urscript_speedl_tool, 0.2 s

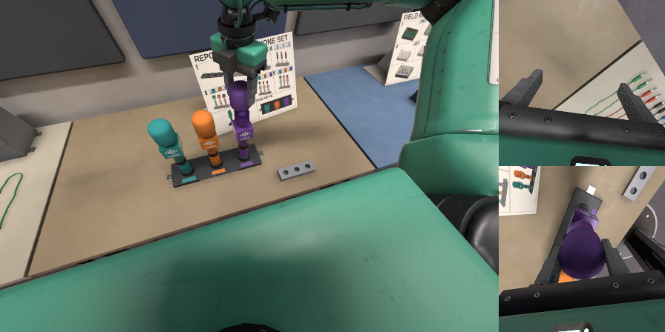R -21 274 369, 0 100 0, 80 -1 -60, 56. L -555 270 171, 0 100 -1, -58 -1 -82, 110. Base. Camera 566, 0 86 50, 100 0 0

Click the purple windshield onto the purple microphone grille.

speedl(in_tool([0.004, 0.003, 0.070, 0.02, 0.04, 0.00]), a=5) # right
rq_move(147) # right
speedl(in_tool([0.000, 0.000, 0.000, 0.00, 0.00, 0.00]), a=5) # left
rq_move(0) # left
set_base([0.000, 0.000, 0.00])
